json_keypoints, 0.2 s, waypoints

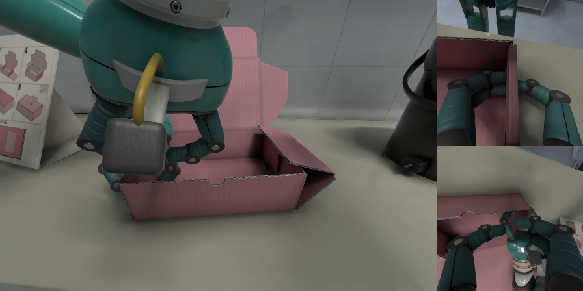R 364 68 111, 39 30 -87, -22 95 23, 11, tips 0 -15 130, 12 13 131, -12 13 131. L 393 126 23, -67 1 -74, -3 100 4, 4, tips 0 10 127, 12 -11 130, -12 -11 130. Base. Head 0 27. Camera 199 0 213, 89 0 -46, 0 -100 0
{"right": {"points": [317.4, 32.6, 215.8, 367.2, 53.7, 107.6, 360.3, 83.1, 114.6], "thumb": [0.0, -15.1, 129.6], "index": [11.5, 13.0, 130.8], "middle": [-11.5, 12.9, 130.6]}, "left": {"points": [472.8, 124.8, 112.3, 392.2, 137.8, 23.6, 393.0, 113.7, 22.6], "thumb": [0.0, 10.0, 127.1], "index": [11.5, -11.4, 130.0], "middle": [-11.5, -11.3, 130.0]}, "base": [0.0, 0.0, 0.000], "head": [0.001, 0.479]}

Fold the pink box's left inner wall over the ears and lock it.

{"right": {"points": [308.5, 67.3, 190.4, 373.4, 100.3, 94.3, 367.0, 121.9, 100.2], "thumb": [0.0, -11.1, 129.6], "index": [11.5, 8.0, 130.8], "middle": [-11.5, 7.9, 130.6]}, "left": {"points": [473.2, 127.1, 105.2, 389.8, 137.0, 19.0, 390.6, 117.1, 18.2], "thumb": [0.0, -5.0, 117.0], "index": [11.5, 2.2, 121.4], "middle": [-11.5, 0.7, 123.8]}, "base": [0.1, 0.0, 0.000]}
